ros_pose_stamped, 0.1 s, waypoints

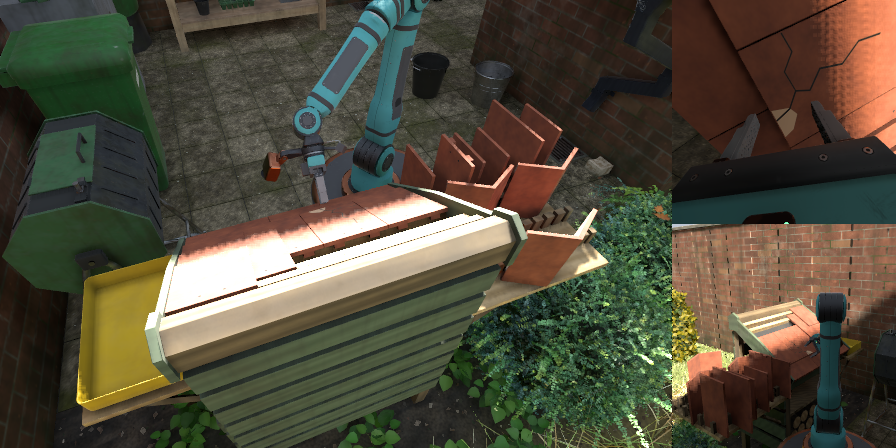R 536 61 830, 50 54 -67, 54 41 74, 72. Base. Camera 1204 502 1630, -57 -34 -75, -51 86 0
pose: {position: {x: 0.5360, y: 0.0612, z: 0.8295}, orientation: {x: 0.382, y: 0.830, z: 0.385, w: 0.127}}
gripper: {position: 0.0716}
base: {forward: 0.0000, left: 0.0000, turn_left: 0.000}

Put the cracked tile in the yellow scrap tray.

pose: {position: {x: 0.5398, y: 0.0654, z: 0.8266}, orientation: {x: 0.379, y: 0.832, z: 0.385, w: 0.126}}
base: {forward: -0.0001, left: 0.0001, turn_left: 0.000}
